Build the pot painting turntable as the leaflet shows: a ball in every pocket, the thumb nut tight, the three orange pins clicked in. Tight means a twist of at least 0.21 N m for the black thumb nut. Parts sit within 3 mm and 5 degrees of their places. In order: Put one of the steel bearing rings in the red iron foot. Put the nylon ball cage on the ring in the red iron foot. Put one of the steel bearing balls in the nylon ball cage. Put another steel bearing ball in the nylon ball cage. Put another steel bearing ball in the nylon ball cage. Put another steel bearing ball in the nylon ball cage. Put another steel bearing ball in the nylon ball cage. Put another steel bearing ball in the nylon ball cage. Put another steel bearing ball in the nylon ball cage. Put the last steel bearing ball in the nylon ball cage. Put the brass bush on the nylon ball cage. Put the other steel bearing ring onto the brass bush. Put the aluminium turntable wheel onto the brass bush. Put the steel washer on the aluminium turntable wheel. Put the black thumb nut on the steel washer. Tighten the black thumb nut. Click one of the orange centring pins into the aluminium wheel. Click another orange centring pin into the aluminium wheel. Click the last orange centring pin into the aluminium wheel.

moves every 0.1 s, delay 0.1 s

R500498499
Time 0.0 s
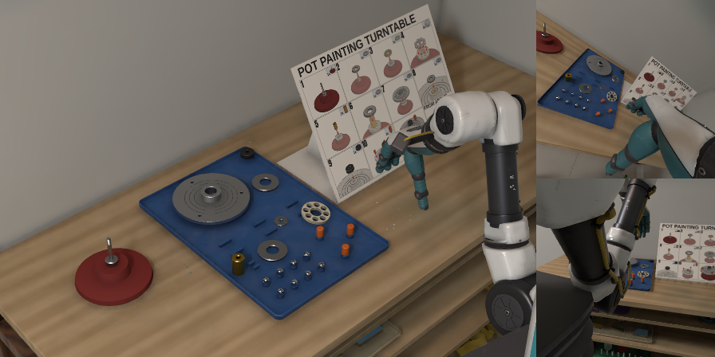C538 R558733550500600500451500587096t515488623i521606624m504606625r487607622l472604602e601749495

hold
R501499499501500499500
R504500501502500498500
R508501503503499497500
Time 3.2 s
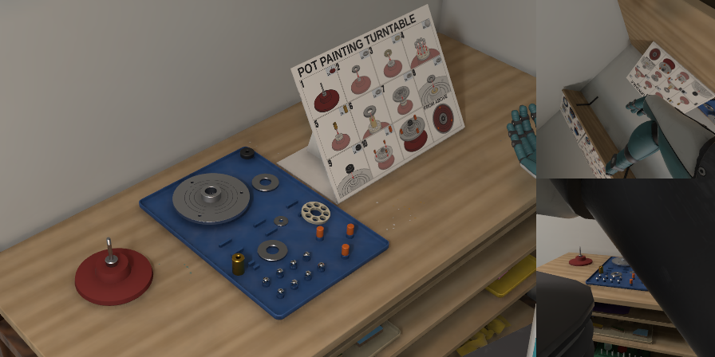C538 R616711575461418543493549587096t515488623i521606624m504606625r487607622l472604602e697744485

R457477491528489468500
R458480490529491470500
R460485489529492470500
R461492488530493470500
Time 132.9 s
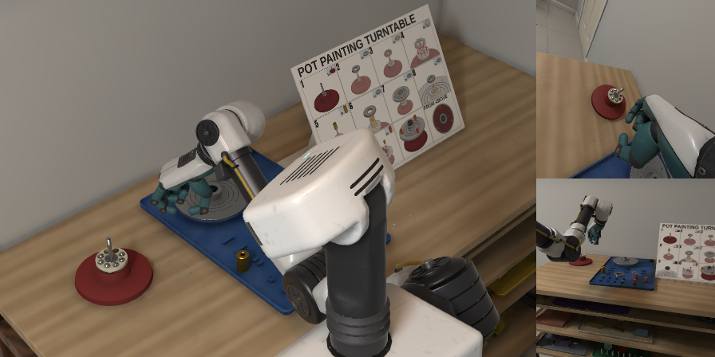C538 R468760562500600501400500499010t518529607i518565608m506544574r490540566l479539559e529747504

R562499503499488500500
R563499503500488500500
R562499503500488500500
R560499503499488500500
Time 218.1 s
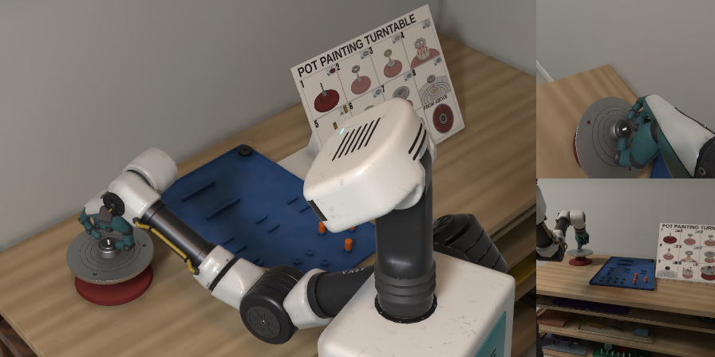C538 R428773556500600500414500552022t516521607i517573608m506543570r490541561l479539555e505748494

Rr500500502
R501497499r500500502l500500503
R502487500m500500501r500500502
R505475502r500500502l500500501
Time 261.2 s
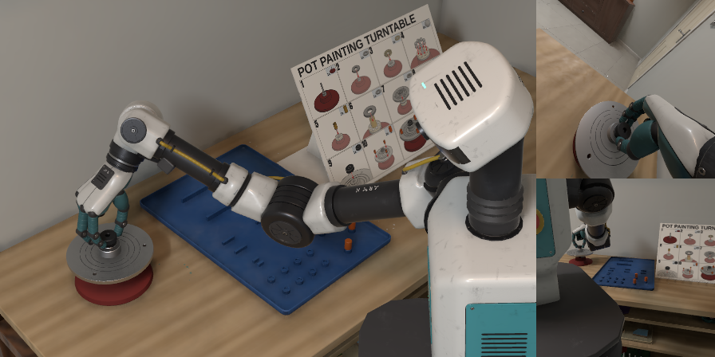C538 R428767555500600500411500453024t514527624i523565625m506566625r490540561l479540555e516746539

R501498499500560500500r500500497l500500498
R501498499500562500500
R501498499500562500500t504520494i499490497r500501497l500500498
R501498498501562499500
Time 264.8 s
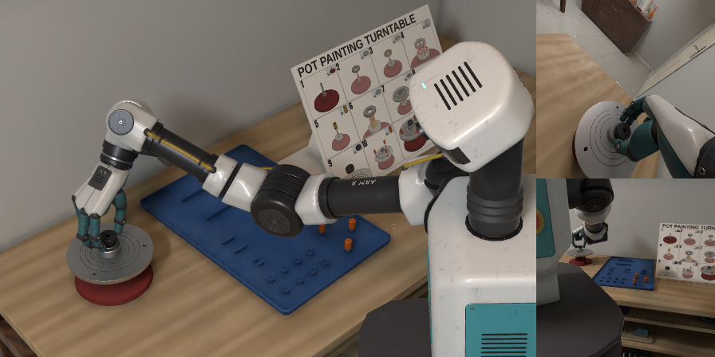C538 R428767555500600500448500414033t515522624i524571626m506571625r490541565l478540558e506730540

R502497498500491500500
R502498498l500499501
hold
hold
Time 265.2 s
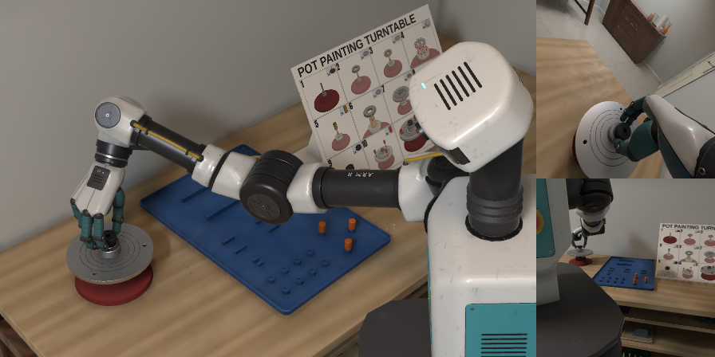C538 R428767555500600500455500410033t515522624i524571626m506571625r490540566l479539560e504726540

R501498498500501500500t500504500i500495500m500495500
R502498498500502500500
R502498499500504500500t500504500i500494500m500495500
R502498499500507500500t500502500i500499500m500500499
R501498499501518500500t501511498i499496499m500497498r500500498l501501498
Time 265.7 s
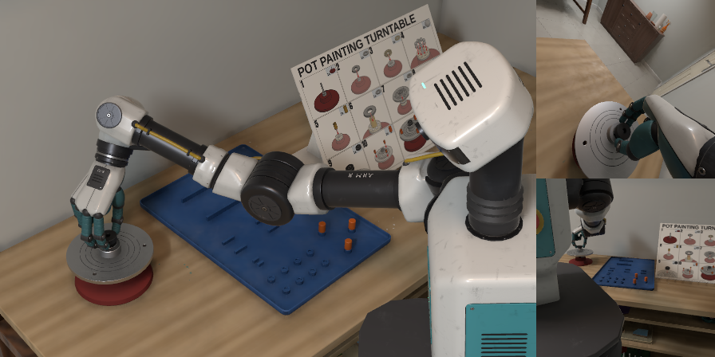C538 R428767555500600500451500413027t515524624i524566626m506567625r490540566l478539560e505729540

R501498499501529500500t502519495i499492497m500493497r500500497
R502499499500536501500t503522494i499490497m500491497l501500497
R502498498500543501500t504523493i499488496m500489497r500500497l501500497
R501498498500551500500r500500497
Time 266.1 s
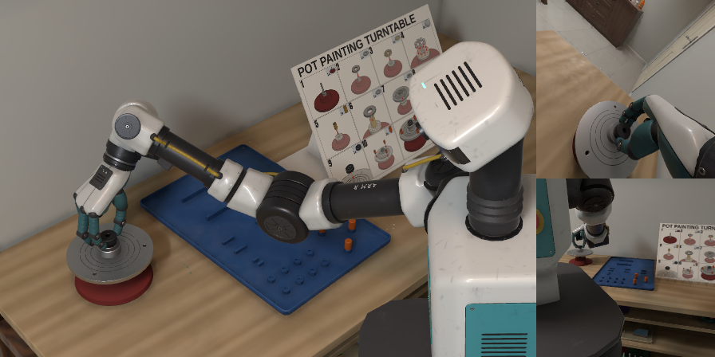C538 R428767555500600501418500443024t514527624i524566625m506566625r490540563l479539557e515744540

R501498498500557500500l500500498
R501498498500560500500m499489496r500500497l500500498
R501498498500563500500
R501498498500563500500t504520494r500501497l500501498
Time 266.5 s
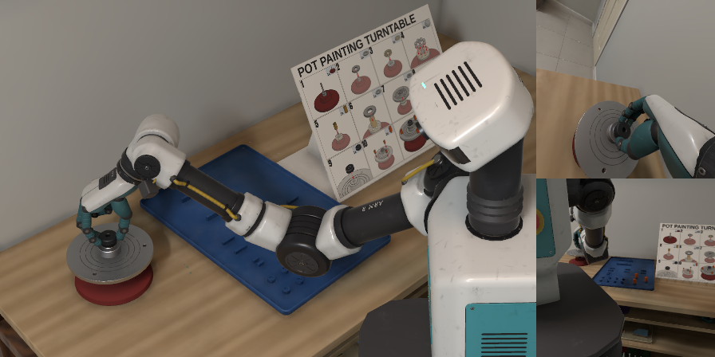C538 R428767555500600500400500508024t514527624i525565625m506566625r490540560l479539554e519755528

R501498498500563500500
R501498498501562499500
R501498498501562499500t503519494m500490496r499501498l500501498
R501498498501562499500
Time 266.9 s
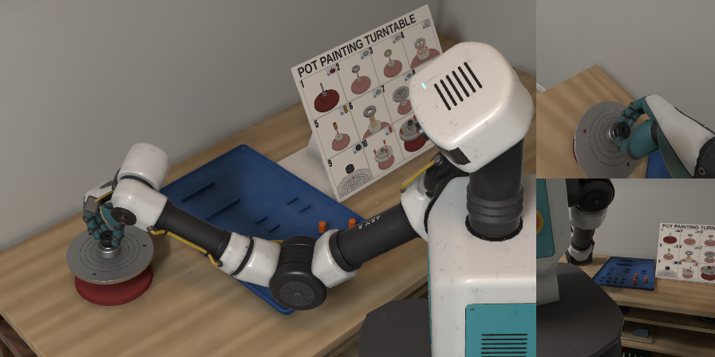C538 R428767555499600499448500586024t515527624i525566625m506565625r490541557l479541552e511751513

R501498498501557499500
R501498498500550499500t503520494r500502499l500501499
R501498498500544499500
R502497498500533499500
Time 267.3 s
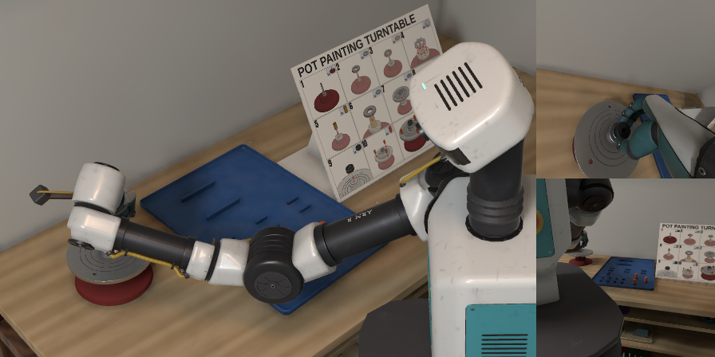C538 R428767555499600500515500599023t516527624i525565625m506565625r490543556l478542551e501737510

R502497498500518499500
hold
hold
hold
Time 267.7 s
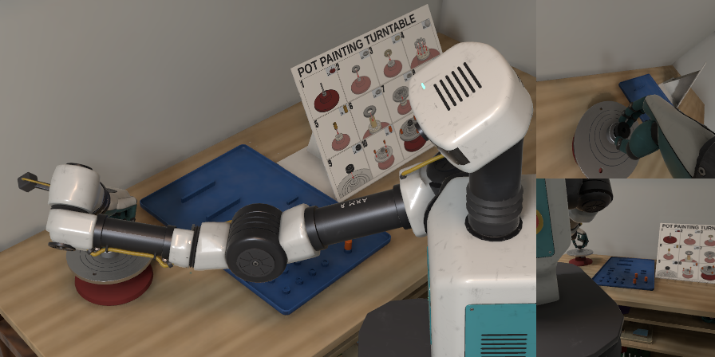C538 R428767555500600500530500595023t516527624i525565625m506565625r490543556l478542550e498731510

R501498498500499500500t501511497i498494498m500495498
R501498498500498500500t499500500i500499500m500499500
R501498498500496500500t500498500i500502500m500502500
R501498498500493500500t500496500i500503500m500504500
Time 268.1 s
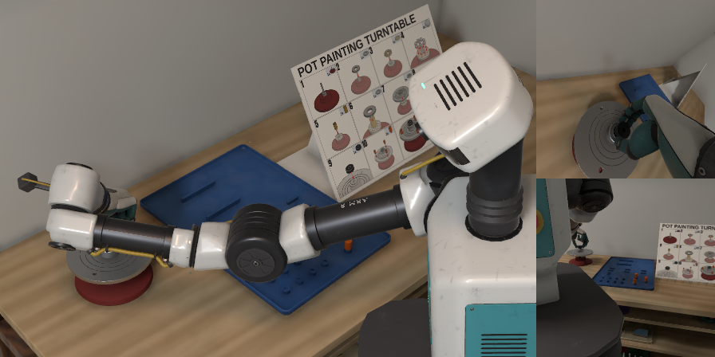C538 R428767555500600500529500596026t516526624i525567625m506566625r490543556l478542550e498731510

R501498498500480500500
R501498499500467500500t500498500
R502499500501456500500
R502498500501448500500
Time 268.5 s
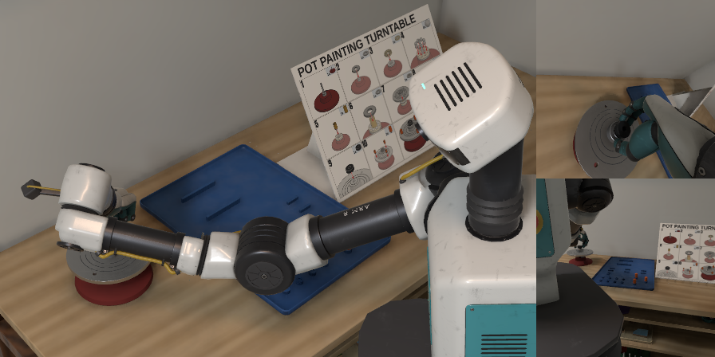C538 R428767555500600500498500600032t516523624i524570625m506570625r490543556l478542550e505743510

R502499499500442500500
R501498500500439500500
R501498500500437500500i500501500r500498502l500499502
R501498499500437501500
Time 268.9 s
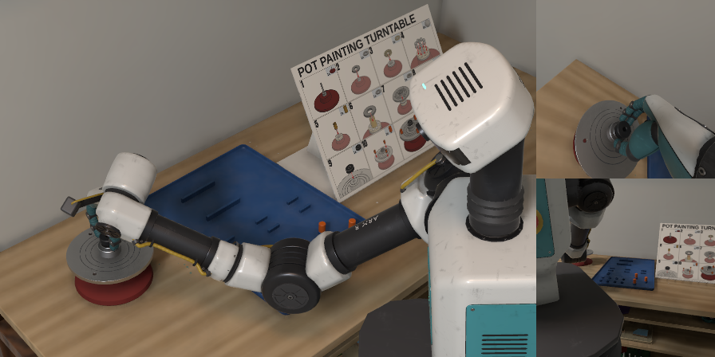C538 R428767555501600500429500570032t516523624i524570625m506570625r490543556l478542550e515754518

R501498499500437501500t499500500m500501500r500497503l501498503
R501498499500438500500r500499506l501498503
R501497499499438500500l501498504
R501497499499439500500r500500504l501499505
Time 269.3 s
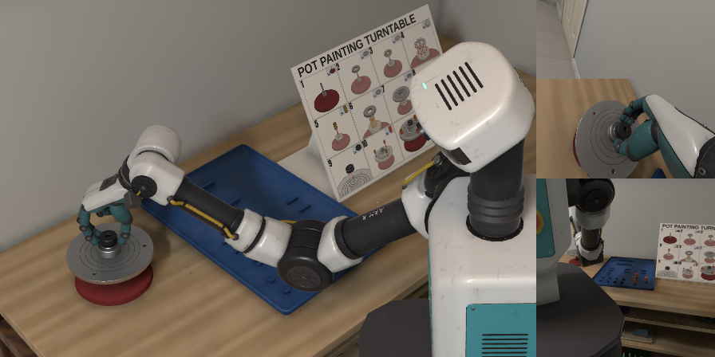C538 R428767555500600501400500493033t515522624i524571625m506571625r490540561l478540554e518752534

R501497499499442500500i499500500r500500502
R501497499499452500500r500500502
R501497499499461500500r500500502l500500502
R501498500499467500500r500500502
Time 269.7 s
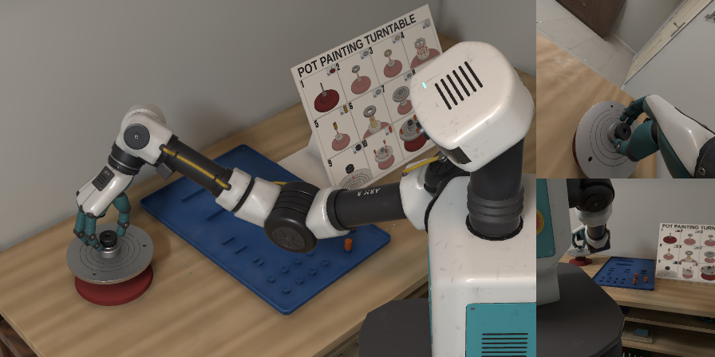C538 R428767555500600501429500429033t515522624i523571625m506571625r490540564l479539558e511738540

R501497499500472500500
R502497499500482500500
hold
hold
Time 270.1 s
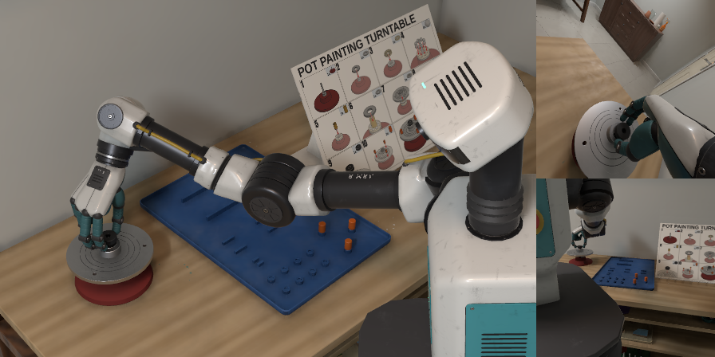C538 R428767555500600500455500411033t515522624i523571625m506571625r490540566l479539560e504727540

hold
R502498498500501500500t500502500i500498500m501499500
R501498498500502500500t500504500i500495500m501496500
R501498498500504500500t500504500
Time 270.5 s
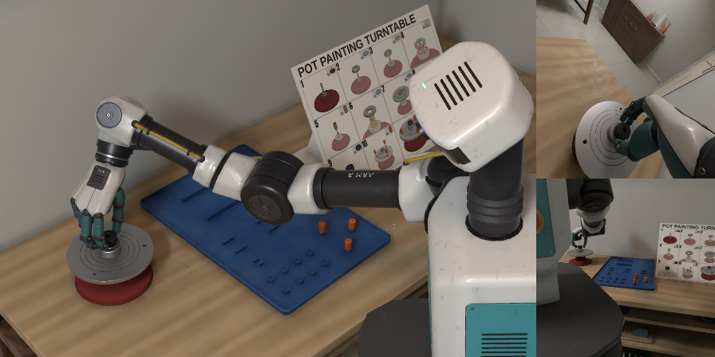C538 R428767555500600500454500411031t515524624i523569625m507570625r490540566l479539560e505727540

R501498499500507500500t500499500i500495500m500496500
R502499499500517500500t500501500i501500500m500501500
R502498499500528500500t501510498i500497499m499497499r500500499l500501499
R502498499500536500500t501519496i499493498m499493498r500500497l501500497
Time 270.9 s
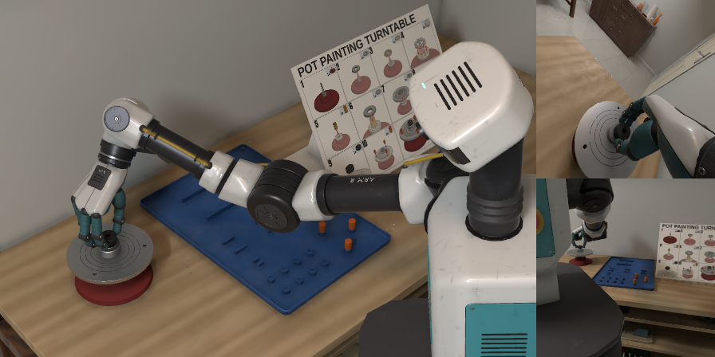C538 R428767555500600500437500423027t515525624i524566625m507568625r490540566l479539560e510736541

R501498499500544500500t502523493i498490497m499490496
R501498498500551500500t502516495i498492497m500492497r500500497l501501497
R501498498500557500500t502516495i498490497m500491497r500500497l501500497
R500498498500561500500t502518495i499489497m500490497
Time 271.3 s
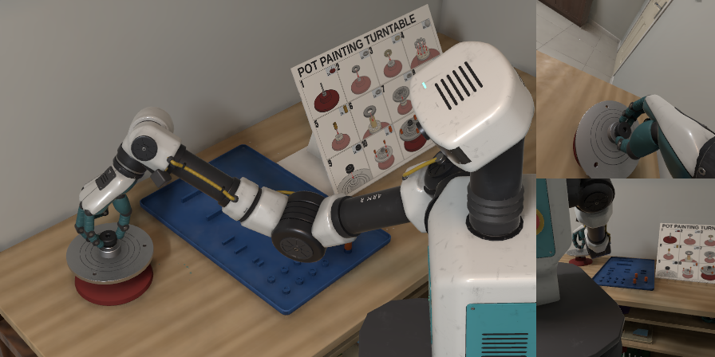C538 R428767555500600500403500477024t515528624i523566625m506567625r490540562l479540556e518751536

R501498499500563500500t503521494i499488497m500488496r500500497l500500498
R501498499501563500500m500489496r500501497l500500498
R501498499501562500500l500500498
R501498499501563499500r500501498l500501498
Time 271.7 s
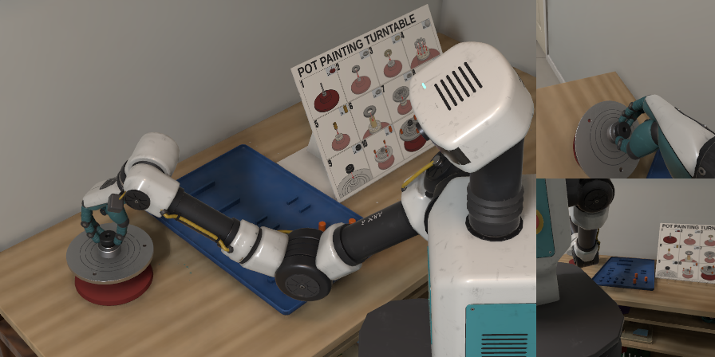C538 R428767555499600499418500557023t515528624i525565625m506567625r490541558l479539553e516755519

R501498499500562499500
R501498498500562499500t502520494r499501498
R502497498501557499500t502517495i498490497m500490497l500501499
R502497498501549499500t502515496i498491497m500492497
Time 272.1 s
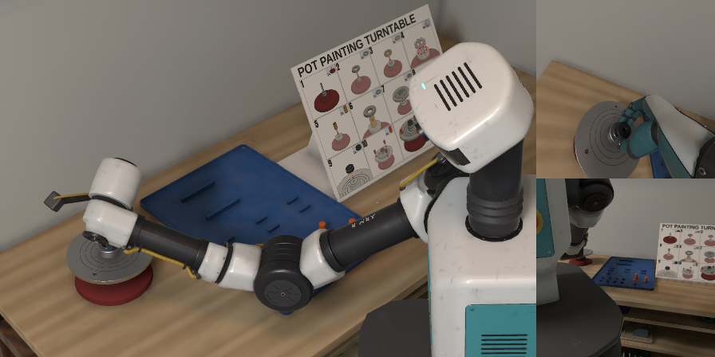C538 R428767555499600500486500599023t515528624i525565625m506567625r490542557l479541552e506744510

R502498499500543499500t502516495i498490497m499491497r500501499l500501499
R502497499500533500500t502518495i497489497m499490496
R502497498500518500500t502517495i498490497m499491497
Rt501515496i498491498m500492497
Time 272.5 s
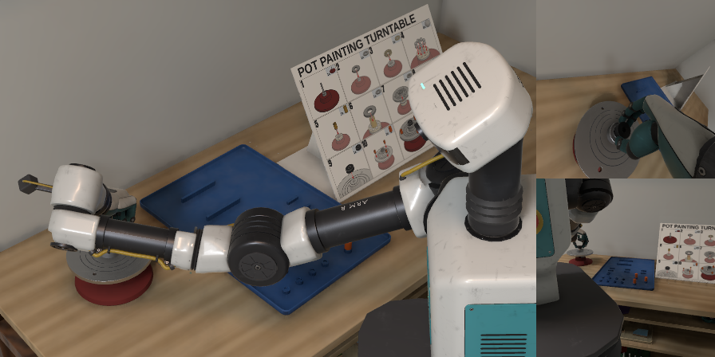C538 R427767555499600501530500595024t516527624i524565625m506566625r490543556l478542551e498731510

Rt501517495i498490497m500491497
Rt501519494i498488496m500490496
Rt501515496i498491497m500493497
R502498498t500505499i500497499m500497499
R502498498500498500500t500499500i500501500m500501500
R502498498500496500500t500497500i500503500m500503500
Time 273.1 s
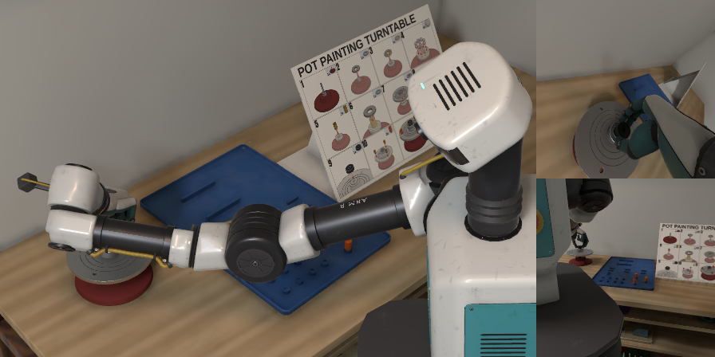C538 R428767555499600501530500595025t516526624i525566625m506567625r490543556l478542551e498731510

R502498498500492499500t500496500i500504500m500504500
R501498499500479499500
R501499499500466500500m500501500
R501499500500456500500i500501500r500498502l500499501
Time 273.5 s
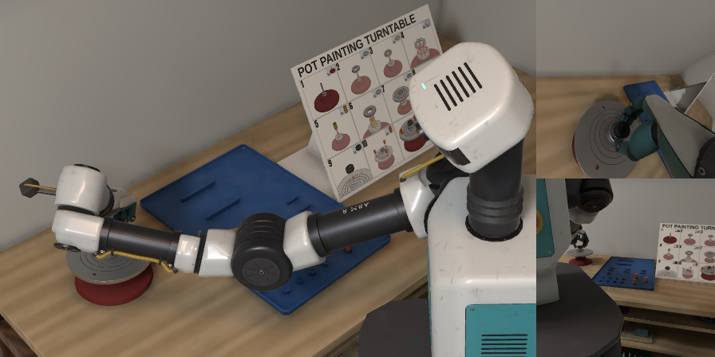C538 R428767555500600500498500600033t516523624i525570625m506571625r490543556l478542551e502739510

R502499499500448500500t499500500i499501500r500498506l501498505
R501498499500442500500r500500505l500499504
R501498499500439500500r500499504l500499503
R501497500500438500500r500500502l500500502
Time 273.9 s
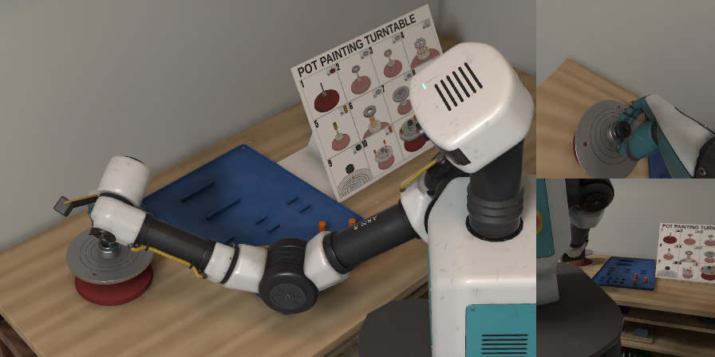C538 R428767555501600500429500570033t515523624i524571625m506571625r490541561l478540555e513753515

R501498499500437500500m500501500r500500502
R501498499500437501500r500500502l501500502
R501498499499438500500r500500502
R501498499499438500500r500500502l500500502
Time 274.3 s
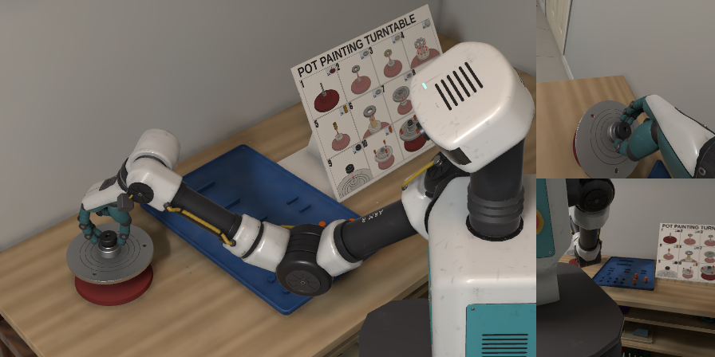C538 R428768555500600501400500504034t515523624i524571625m506571625r490541564l479540557e519754530

R501497499499439500500r500500502l500500502
R501497499499442500500
R501497499498452500500
R501497499498461500500
